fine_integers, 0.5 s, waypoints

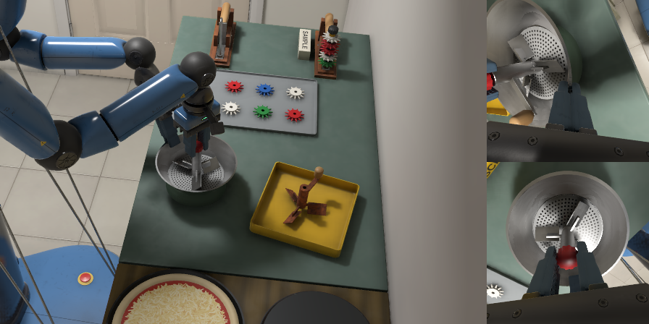R 436 102 128, 0 0 -100, -65 -76 0, 26. L 366 159 77, 40 -33 -86, -67 54 -52, 3. Base. Camera 622 -952 1217, -5 69 -73, 99 14 6
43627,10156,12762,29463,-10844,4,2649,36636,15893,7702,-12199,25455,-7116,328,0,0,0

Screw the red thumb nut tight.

43664,10160,12814,28876,-12274,1,5030,36636,15893,7702,-12306,25493,-6958,2627,21,-39,-3
